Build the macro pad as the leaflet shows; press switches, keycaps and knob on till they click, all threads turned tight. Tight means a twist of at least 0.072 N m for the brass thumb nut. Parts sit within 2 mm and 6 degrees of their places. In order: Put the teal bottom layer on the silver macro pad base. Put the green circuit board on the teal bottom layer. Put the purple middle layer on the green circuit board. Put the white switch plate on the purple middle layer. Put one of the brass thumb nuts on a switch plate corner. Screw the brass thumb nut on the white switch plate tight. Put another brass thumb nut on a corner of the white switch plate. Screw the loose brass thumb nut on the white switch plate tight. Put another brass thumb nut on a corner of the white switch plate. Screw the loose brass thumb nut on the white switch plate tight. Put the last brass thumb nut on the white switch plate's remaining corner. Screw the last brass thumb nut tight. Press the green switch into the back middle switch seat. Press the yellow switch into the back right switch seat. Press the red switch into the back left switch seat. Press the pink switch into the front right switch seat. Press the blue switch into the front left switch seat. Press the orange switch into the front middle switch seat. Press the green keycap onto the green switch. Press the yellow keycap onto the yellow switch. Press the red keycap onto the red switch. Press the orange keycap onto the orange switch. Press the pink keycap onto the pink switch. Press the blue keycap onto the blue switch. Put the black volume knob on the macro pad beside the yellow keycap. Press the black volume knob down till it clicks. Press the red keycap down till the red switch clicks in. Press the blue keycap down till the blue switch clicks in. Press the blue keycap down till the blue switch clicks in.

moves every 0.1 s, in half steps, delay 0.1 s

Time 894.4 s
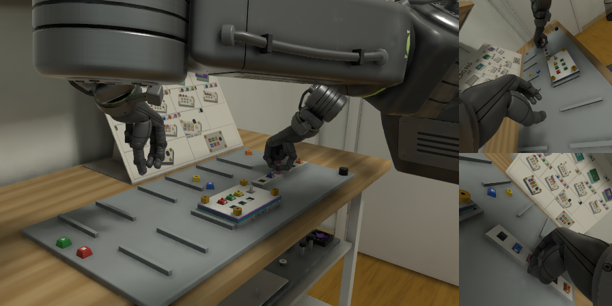C517 R531581483500600500421500562000t514532590i516544592m505536554r492535548l483533545e597500515 L469553409500600500467500406021t513477604i520444606m505443605r491466555l482467550e481497318

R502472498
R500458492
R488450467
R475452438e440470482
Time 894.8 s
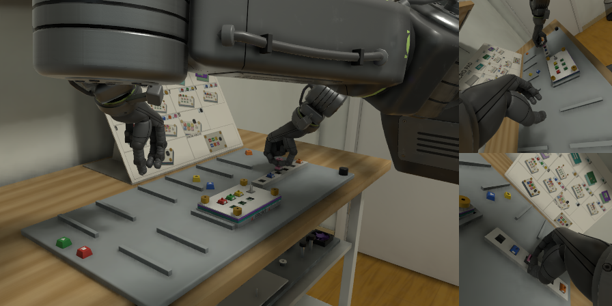C517 R531578483500600500421500562000t515532590i516544592m505536554r492535548l483533545e599498515 L469553409500600500467500406021t513477604i520444606m505443605r491466555l482467550e481497318

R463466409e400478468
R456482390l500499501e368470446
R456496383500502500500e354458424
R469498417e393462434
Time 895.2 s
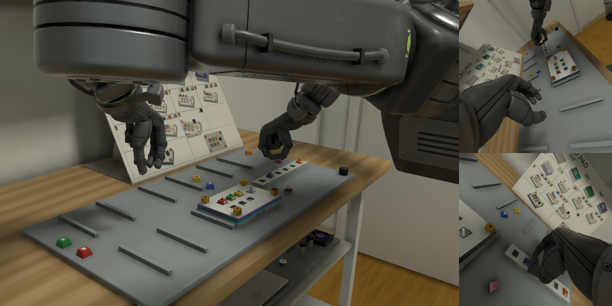C517 R526571470500600500421500562000t515533589i516542591m505536554r492535548l483532545e584493510 L469553409500600500467500406021t513477604i520444606m505443605r491466555l482467550e481497318

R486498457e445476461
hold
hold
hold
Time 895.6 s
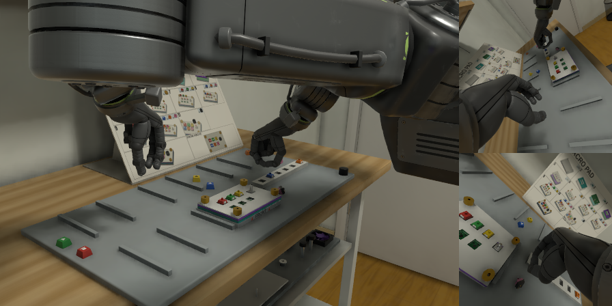C517 R521571459500600500422500563000t515533589i516542591m505536554r492535548l482532546e571488502 L469554409500600500467500406021t513477604i520444606m505443605r491466555l482467550e481497318

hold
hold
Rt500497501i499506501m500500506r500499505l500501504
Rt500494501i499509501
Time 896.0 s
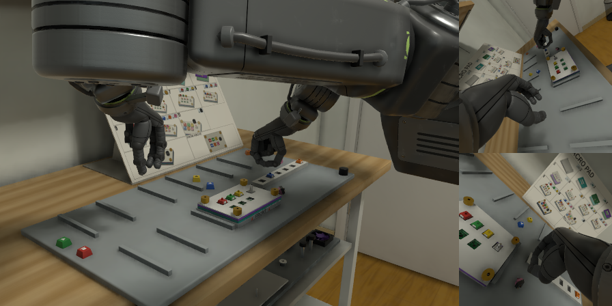C517 R521571459500600500422500563000t515533589i516542591m505536554r492535548l482532546e571488502 L469553409500600500467500406021t513477604i520444606m505443605r491466555l482467550e481497318

hold
Rm500500502
Rm500500502r500500502
Rt500499500m500500503
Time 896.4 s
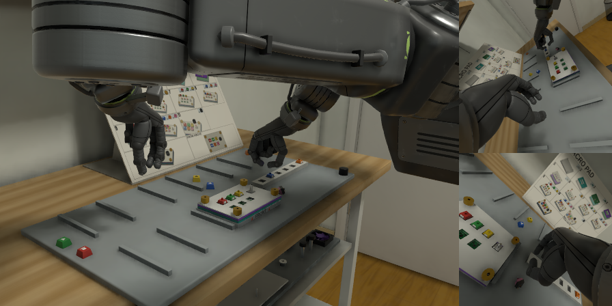C517 R521571459500600500422500563003t515528590i515551592m505536560r492534553l482532550e571488502 L469553409500600500467500406021t513477604i520444606m505443605r491466555l482467550e481497318

hold
Rr500500501
R502496500
R502490500e501486496
R504482501e502472492
R504474499e502462488
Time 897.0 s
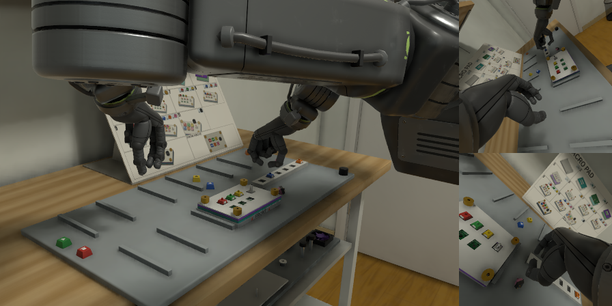C517 R521571459500600500422500563004t515527590i515551592m505536562r492534555l482532550e571488502 L469553409500600500467500406021t513477604i520444606m505443605r491466555l482467550e481497318

R504472499e504460489
R502478498
hold
hold
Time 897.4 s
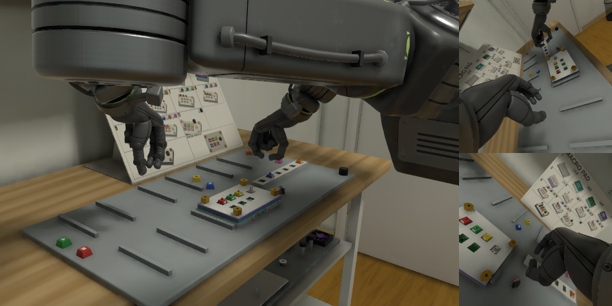C517 R522567459500600500422500563004t515527590i515552592m505536562r492534555l482532550e571481500 L469553409500600500467500406021t513477604i520444606m505443605r491466555l482467550e481497318

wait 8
Ri500501500
Rt500496505i498506506
Rt499484513i497518513
Rt501471514i498530512
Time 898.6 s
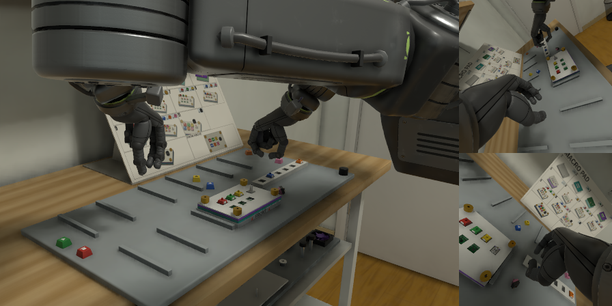C517 R521566459500600500422500563006t515526591i515553593m505536562r492534555l482532550e572481500 L469553409500600500467500406021t513477604i520444606m505443605r491466555l482467550e481497318

Rt499469508i500527506
Rt499477501i501519499
Rt498488498
hold
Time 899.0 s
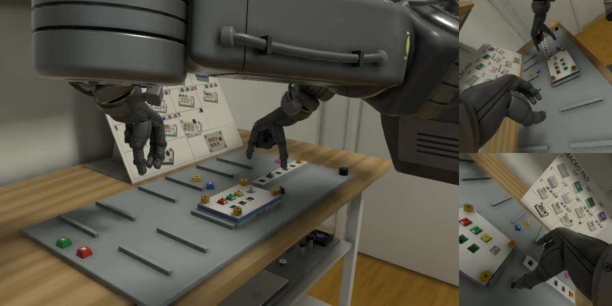C517 R521566459500600500422500563054t514494605i513586605m505536562r492534555l482532550e572481500 L469553409500600500467500406021t513477604i520444606m505443605r491466555l482467550e481497318

hold
R504500501500490498500t499500500i500499500
R506502501501476496500t500506501i500493500
R508504500499456494500t500511501i500488500
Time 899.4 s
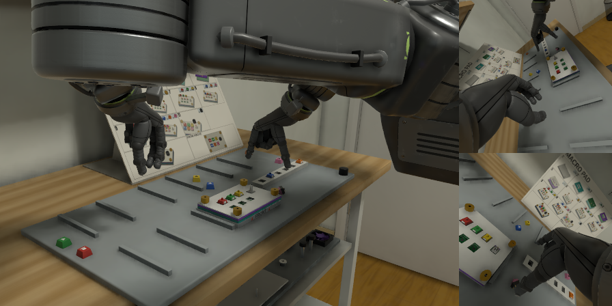C517 R521566459500600500420500560058t513490603i513585605m505536562r492534555l482532550e572481500 L469553409500600500467500406021t513477604i520444606m505443605r491466555l482467550e481497318

R508504500500440492500t500511501
R511504498498428489500t500512500i500490500e555506533
R511504498496424487500t500512500i500488500e560522538
R511504498494422487500t500512500i500487500e560528538
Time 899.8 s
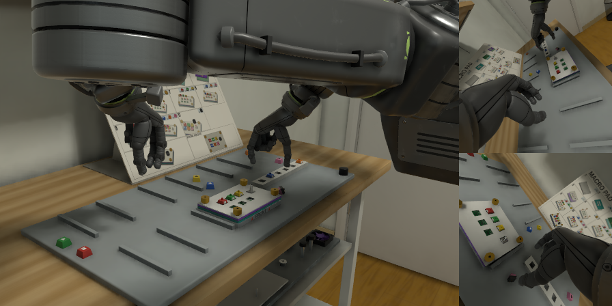C517 R523567459506600501404506529038t513504605i513572605m505536562r492534555l482533550e578480503 L469553409500600500467500406021t513477604i520444606m505443605r491466555l482467550e481497318

R510506500492420486500t500511500i500488500e553532533
R512506500491420486500t500509500i500495500e546532527
R510506500491420486500t500508500i500495500e531528520
R511504498488422487500t500500499i500496499e521534516
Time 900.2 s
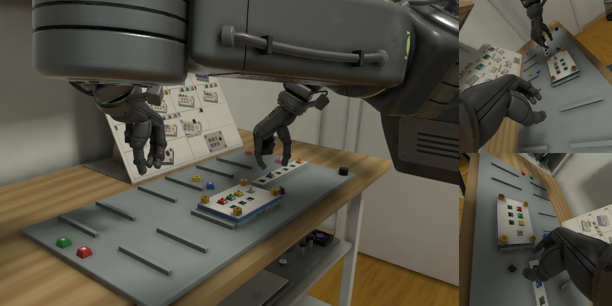C517 R525569459515599502403515482019t513516605i513559605m505536562r492534555l482533550e587485509 L469553409500600500467500406021t513477604i520444606m505443605r491466555l482467550e481497318

R509506498486422487500t501512497i502484496m500500498r500500499l500501499e508532512
R509506498484422487500t500503500i500499500m500501500r499500500l500501500e496542507
R509506498482420486500e489548506
R511506496480420486500t500503500i499500500m500500501
